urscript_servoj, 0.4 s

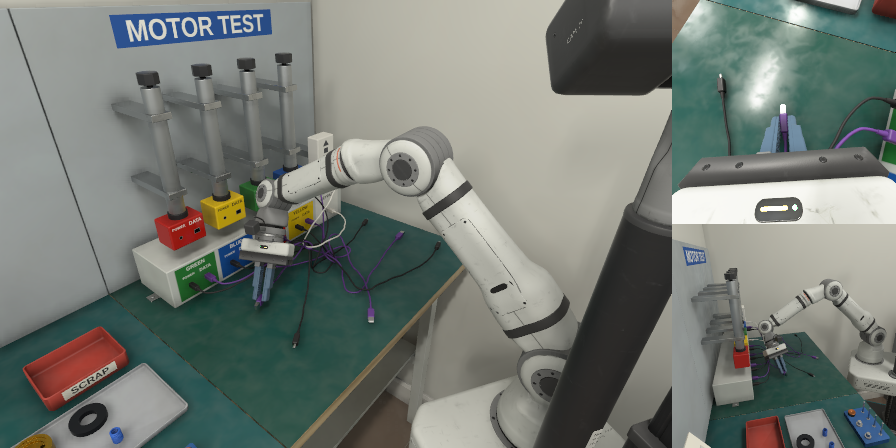R joints -36 40 81 32 76 -126, 459 430 36, -48 29 -83, 52 86 0, 11. Torso joints 329. Base. Camera -269 484 616, 83 -26 -49, -30 -95 0
servoj([-0.6255, 0.7053, 1.4070, 0.5610, 1.3306, -2.1954])
rq_move(230)
set_torso([0.329])
set_base([0.000, 0.000, 0.0000])

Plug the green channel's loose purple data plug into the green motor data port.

servoj([-0.5853, 0.5828, 1.4583, 0.6045, 1.2782, -2.0299])
rq_move(255)
